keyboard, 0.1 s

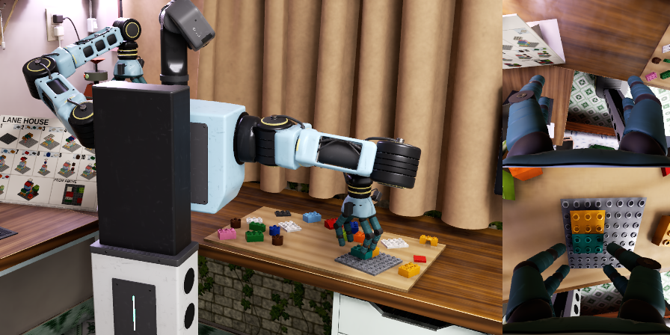R 288 644 1591, 2 100 1, 69 0 -72, 55, tips 19 -36 131, 19 36 131, -19 35 131, -19 -34 131. L -369 346 1969, 0 100 0, 94 0 -33, 112, tips 19 66 131, 19 -66 131, -19 -66 131, -19 66 131. Base. Camera 1453, 0 27 96, 100 -1 0

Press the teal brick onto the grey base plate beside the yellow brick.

R> x7 thumb 0 5 0 index 0 -4 0 middle 0 -5 0 ring 0 6 0
